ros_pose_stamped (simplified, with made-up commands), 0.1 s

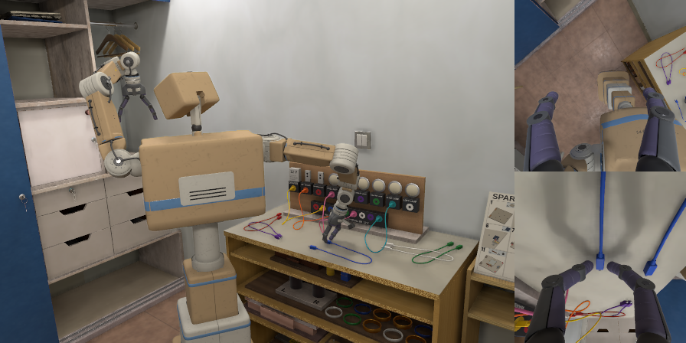R 54 -550 24, 34 17 -93, -44 90 0, 20, tips 0 -19 146, 0 18 146. L 333 197 588, 15 -1 -99, 0 -100 1, 126, tips 0 75 146, 0 -74 147. Base. Camera -1449 216 741, 93 -28 -23, -30 -95 -5
right_pose: {position: {x: 0.0535, y: -0.5502, z: 0.0236}, orientation: {x: -0.223, y: 0.956, z: 0.044, w: 0.186}}
right_gripper: {position: 0.0200}
right_thumb: {thumb_x: 0.0000, thumb_y: -0.0186, thumb_z: 0.1461}
right_index: {index_x: 0.0000, index_y: 0.0180, index_z: 0.1464}
left_pose: {position: {x: 0.3329, y: 0.1973, z: 0.5881}, orientation: {x: 0.997, y: -0.001, z: 0.077, w: 0.003}}
left_gripper: {position: 0.1261}
left_thumb: {thumb_x: 0.0000, thumb_y: 0.0746, thumb_z: 0.1460}
left_index: {index_x: 0.0000, index_y: -0.0741, index_z: 0.1465}
base: {forward: 0.0000, left: 0.0000, turn_left: 0.000}

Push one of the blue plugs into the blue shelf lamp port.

right_pose: {position: {x: 0.0536, y: -0.5505, z: 0.0160}, orientation: {x: -0.223, y: 0.956, z: 0.043, w: 0.186}}
right_thumb: {thumb_x: 0.0000, thumb_y: -0.0187, thumb_z: 0.1460}
right_index: {index_x: 0.0000, index_y: 0.0181, index_z: 0.1463}
left_pose: {position: {x: 0.3331, y: 0.1973, z: 0.5880}, orientation: {x: 0.997, y: -0.001, z: 0.077, w: 0.002}}
base: {forward: 0.0001, left: 0.0001, turn_left: 0.000}
